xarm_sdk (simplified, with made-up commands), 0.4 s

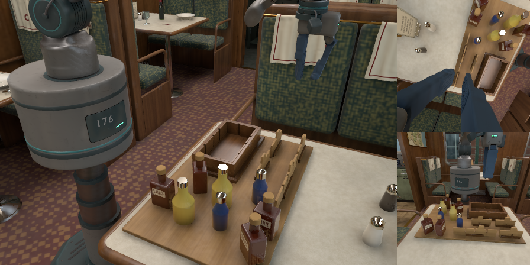R 650 237 344, 0 0 -100, -99 -16 0, 21. Base. Camera 901 -526 619, -52 69 -50, 80 60 -1
arm.set_servo_cartesian([649.8, 236.6, 344.2, 179.8, 0.1, -80.9])
arm.set_gripper_position(195)
base.move(0.0, 0.0, 0.0)

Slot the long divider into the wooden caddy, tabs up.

arm.set_servo_cartesian([649.9, 236.0, 298.2, 179.8, 0.1, -80.9])
base.move(0.0, 0.2, 0.0)
